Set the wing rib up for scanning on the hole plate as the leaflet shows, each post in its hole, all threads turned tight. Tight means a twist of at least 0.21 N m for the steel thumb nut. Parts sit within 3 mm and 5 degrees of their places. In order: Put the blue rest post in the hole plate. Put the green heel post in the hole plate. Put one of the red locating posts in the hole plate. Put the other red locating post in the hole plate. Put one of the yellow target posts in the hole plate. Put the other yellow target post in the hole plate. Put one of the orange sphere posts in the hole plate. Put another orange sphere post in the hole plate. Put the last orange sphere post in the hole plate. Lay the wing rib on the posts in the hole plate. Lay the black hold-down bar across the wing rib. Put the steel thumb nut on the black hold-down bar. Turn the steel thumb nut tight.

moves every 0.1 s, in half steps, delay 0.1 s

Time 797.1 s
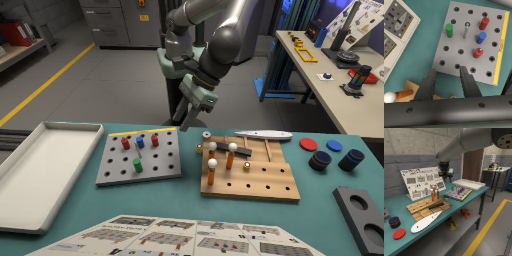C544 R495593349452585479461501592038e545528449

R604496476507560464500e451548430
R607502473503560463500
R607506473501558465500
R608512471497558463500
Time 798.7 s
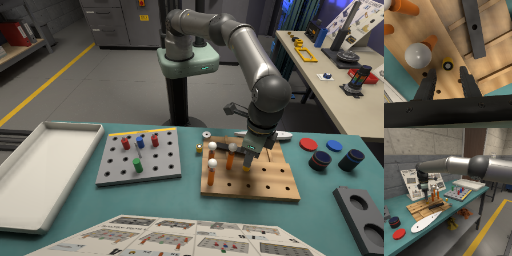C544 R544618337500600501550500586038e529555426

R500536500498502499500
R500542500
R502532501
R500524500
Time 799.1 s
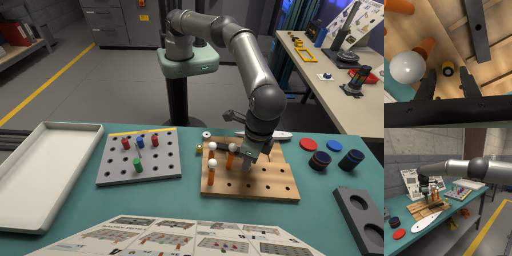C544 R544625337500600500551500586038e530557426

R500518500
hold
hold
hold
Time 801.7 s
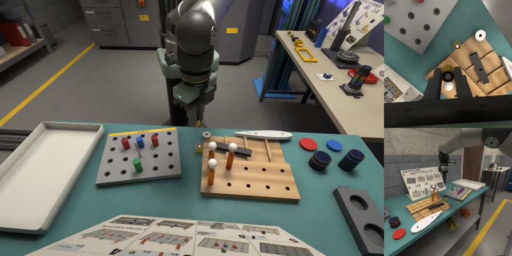C544 R501592351500600500566500575020e528526437

R389532538500514500500e477488495
R389534538501514503500e474494490
R394538538501514503500e469500484
R394542536500514500500e464504480
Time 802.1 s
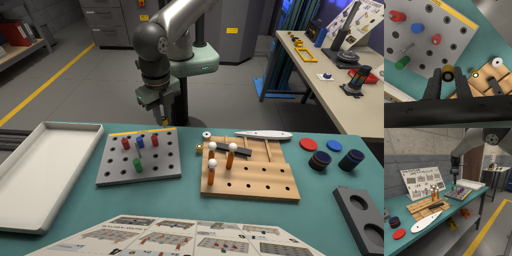C544 R480599359500600500573500568020e523523436

R394544536500514500500e461508477
R397548534500512500500e458512474
R406550533500512500500e458516474
R418548528499512502500e460518475
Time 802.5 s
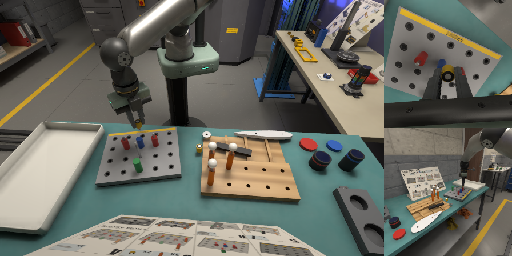C544 R457609366501600500580499560020e514524431

R438544522499508502500e469518480
R462536513500504500500e480516485
R483518507
R495506503
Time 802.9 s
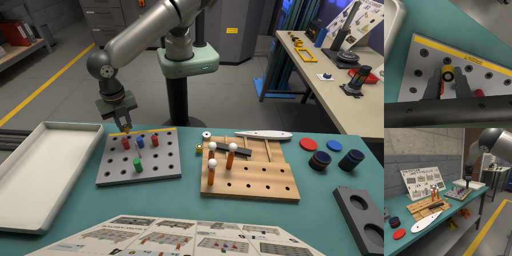C544 R442619371500600500584500555020e507528427

hold
hold
R503514499
R503528499
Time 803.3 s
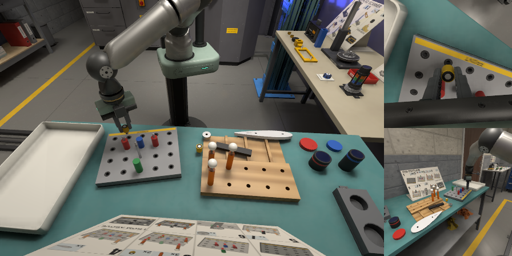C544 R442619371500600500584500555020e506528426

R501526498
R498516499
R500514500
R500516500
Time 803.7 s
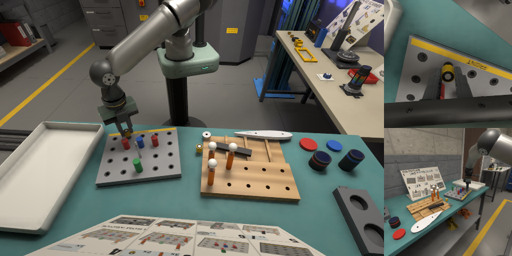C544 R442624371500600500584500555020e506531425

R500518500
R500522500
hold
hold
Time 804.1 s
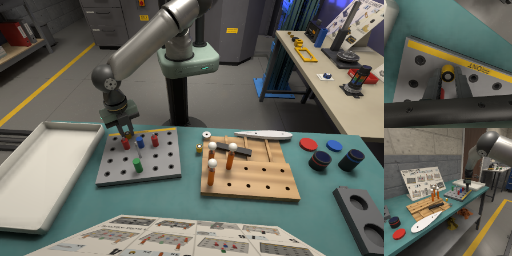C544 R442628371500600500584500555020e506532424

R501500498
hold
R500500500500500500514
hold
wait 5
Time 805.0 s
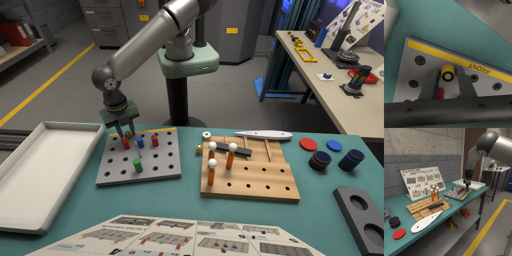C544 R442628371500600500584500555034e506532424

hold
R504474499500502500504e510492507
R512446495e516480516
R538426491500504500500e529466526
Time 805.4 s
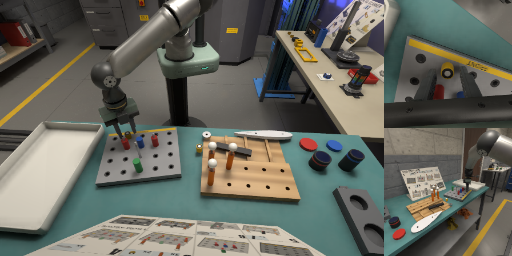C544 R443624371500600500584500554038e506532425

R566420485500506500500e545462535
R595436480500510500500e558474535
R613460475500512500500e565490533
R622484472500514500500e564504529
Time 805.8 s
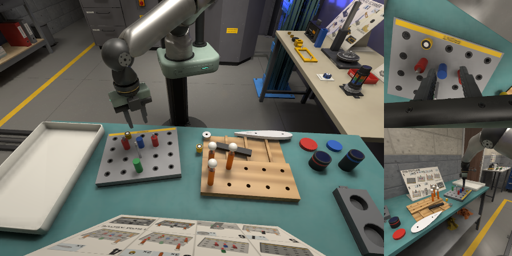C544 R456610368500600500587500550038e515525432

R624500472500514500500e562514524
R622514472500514500500e557522518
R622526474500514500500e553530513
R613536475500512500500e547536511
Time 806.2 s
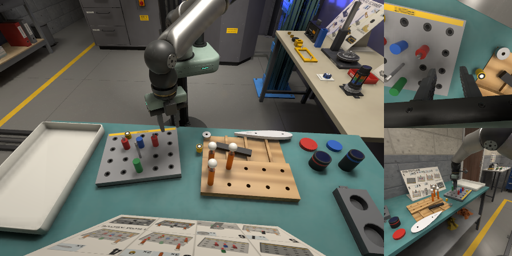C544 R487610362500600499592501539038e529527437

R602542478500510500500e538538506
R572542483501508498500e525534500
R545538489501506498500
R520522496
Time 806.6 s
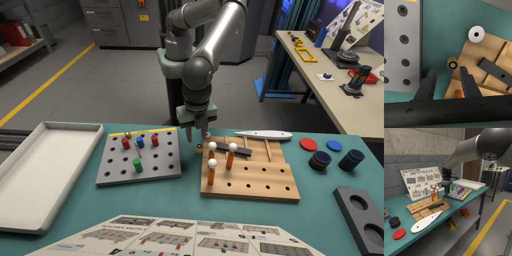C544 R506618358500600500595500532038e538535439

hold
R498500499
hold
R500500500
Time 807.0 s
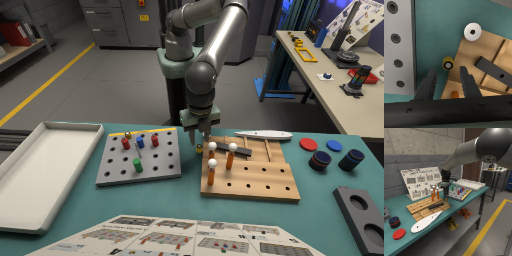C544 R507620357500600500595500532038e539537439

hold
R500510500
R499528502500498500500
R499538502
R501536503
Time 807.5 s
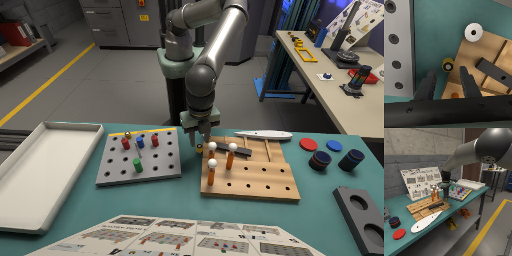C544 R507623357500600500595500532038e539538438

R499528502
R500520500
R500512500
hold
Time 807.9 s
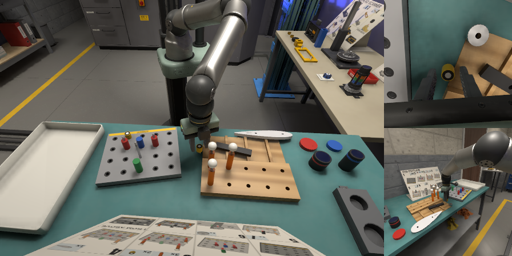C544 R507629358500600500595500533038e539541437

hold
hold
R500500500500500500462
hold
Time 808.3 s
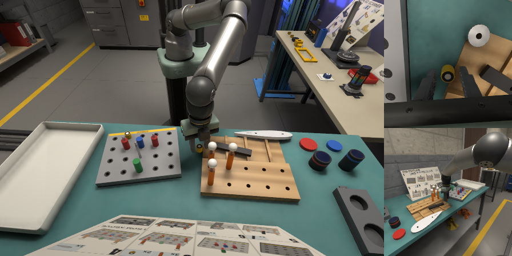C544 R508630358500600500595500533033e539541437

hold
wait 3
R500478500e505496506
R496452499
R482424498
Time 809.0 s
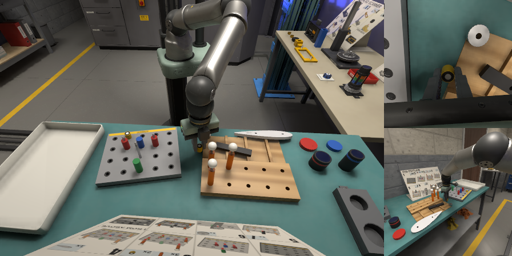C544 R507630358500600500595500532020e539541437

R460408494500502500500
R436408490e463462492
R414418485500504500500e451472482
R399436483500504500500e440480472
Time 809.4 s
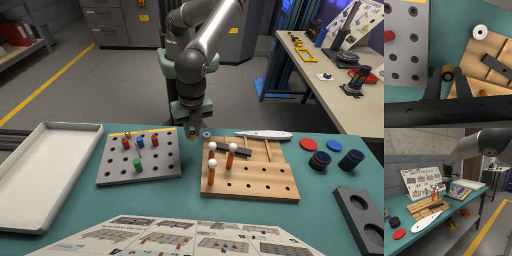C544 R499610356500600500595500532020e534532438

R388450481500504500500e431490468
R385468480500504500500e425500464
R380480481500506500500e422508463
R378494480500506500500e418516461
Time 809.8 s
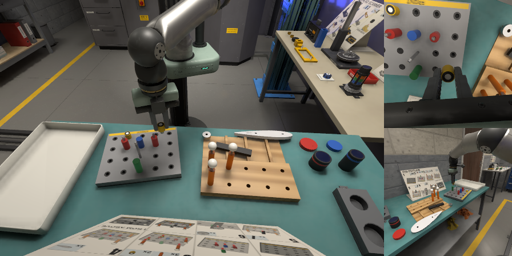C544 R476598352500600500596500529020e519529431

R380508481500506500500e413524462
R383528480e413534464
R390544482498504499500e416542467
R410564486498504499500
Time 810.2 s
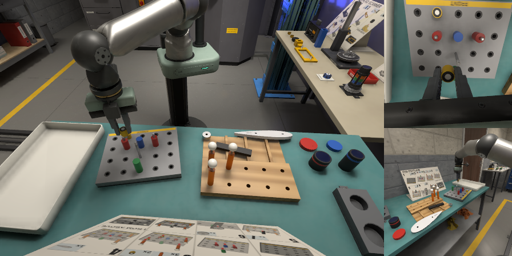C544 R452599348500600500597500525020e500535422

R432576489
R460570494499502502500
R484554497
R496528499
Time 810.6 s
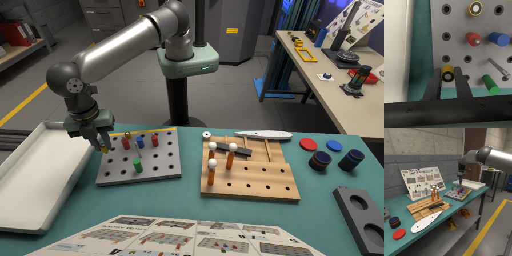C544 R434615345500600500597500523020e487545417

hold
hold
hold
R503516499
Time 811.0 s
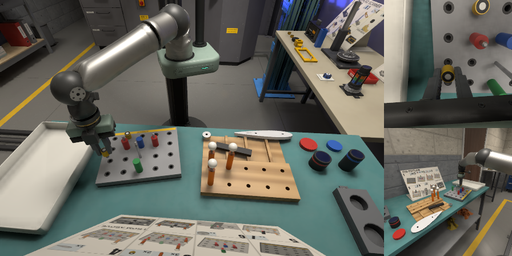C544 R433619345500600500597500522020e487546417

R503530499
R500528500
R499518502
R500516500
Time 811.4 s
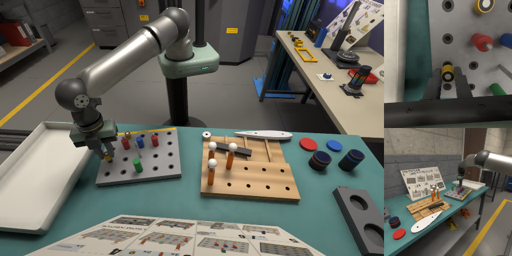C544 R433623345500600500597500522020e487548416

R500516500e503514497
R500520500
R500526500
hold
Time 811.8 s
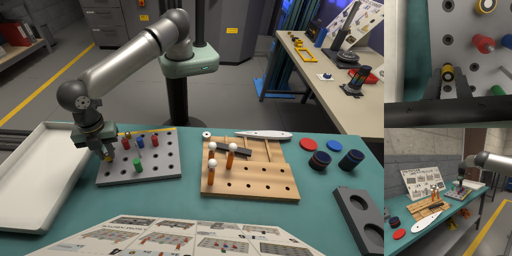C544 R433625345500600500597500523020e488550416

hold
hold
R501500498500500500514
hold
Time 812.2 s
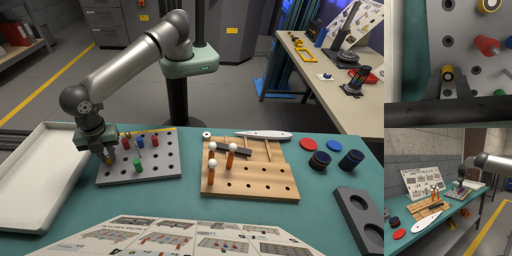C544 R433628345500600500597500522023e488551415

R500500500
hold
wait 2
R504478501500500500504
R511452499
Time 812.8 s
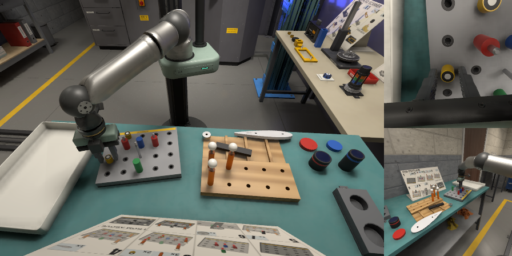C544 R434627345500600500597500522035e488551415

R528428496
R550418495e534460513
R575418494e550460516
R590430493501502498500e555464519
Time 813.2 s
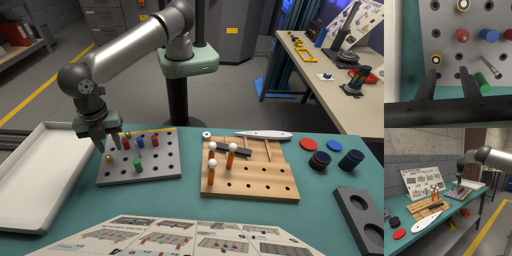C544 R442611344500600500597500522038e492543418

R600444494
R605454493502502501500
R612462491
R614468490e557490520
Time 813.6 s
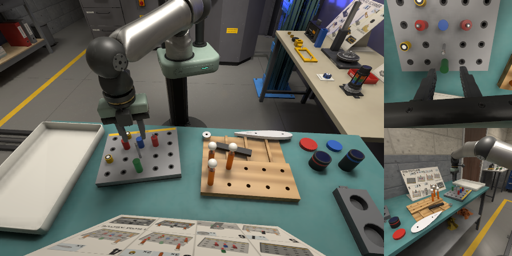C544 R464599343500600500598500521038e505536422

R614476492500502500500e555498518
R616484493e549500518
R616488491501502498500e543504516
R614494490e538510512
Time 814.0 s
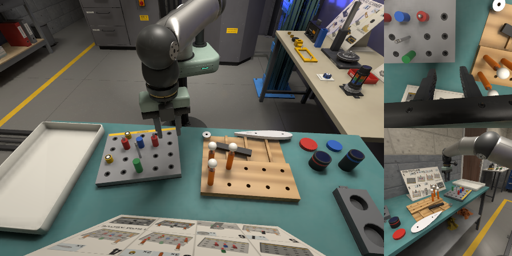C544 R490594341500600500598500520038e516535427

R607504492e535514509
R599510493
R573516494500502500500
R545520496
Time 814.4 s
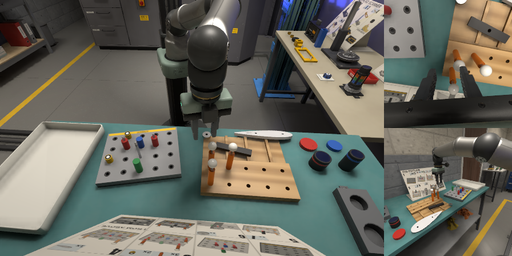C544 R512595340500600500598500519038e524537429

R520516498
R506506500
hold
hold
R498518499
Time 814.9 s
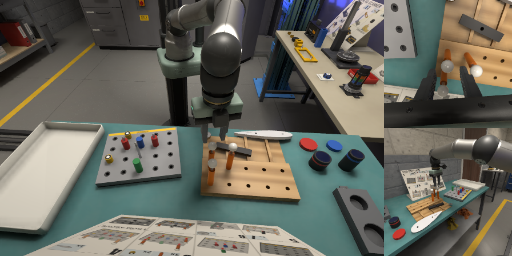C544 R516598339500600500598500518038e526539429

R499536497
R499540497
R498532499
R500524500
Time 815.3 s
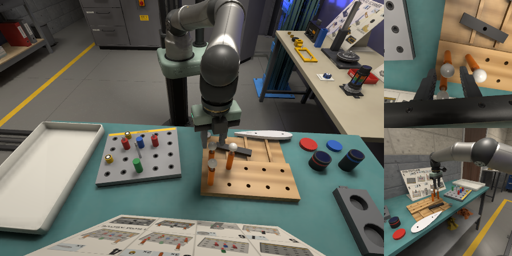C544 R516604339500600500598500518038e527542429

R500518500
hold
R500502500
hold
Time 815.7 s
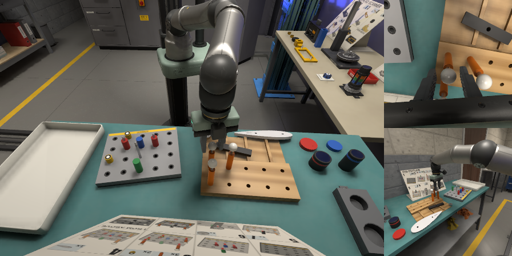C544 R516608339500600500598500518038e527543428

hold
R500500500500498500462
hold
hold
hold
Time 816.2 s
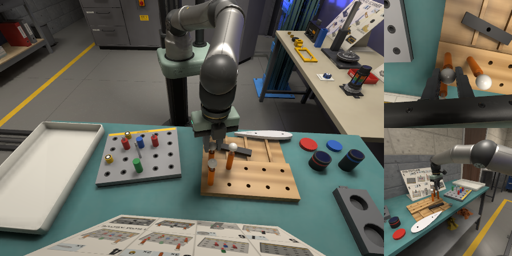C544 R516608339500600500598500519023e527543428

R500498500
R500486500e503500503
R500470500
R497450503
R488434511
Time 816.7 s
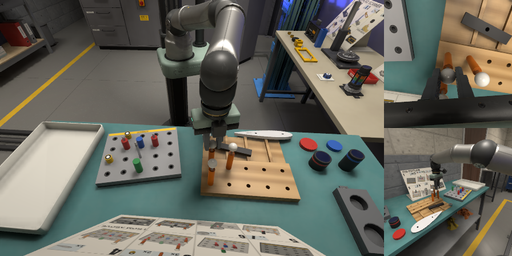C544 R516605339500600500598500519023e527542429

R468430534500502500500
R446436556e520438544
R428456576500502500500e524438550
R419482583500504500500e522442551
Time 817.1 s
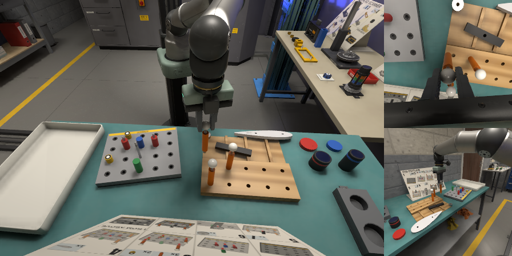C544 R509590346500600500598500519023e529531434

R418502587e515450545
R416514587501504503500e509458538
R422526582e504468528
R431534572502502501500e501480517
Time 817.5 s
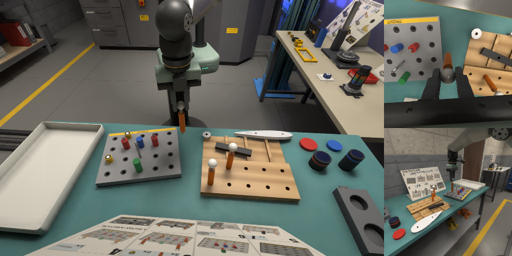C544 R491590364501600499599499516023e532520445

R450538551
R472536529
R488522513
hold
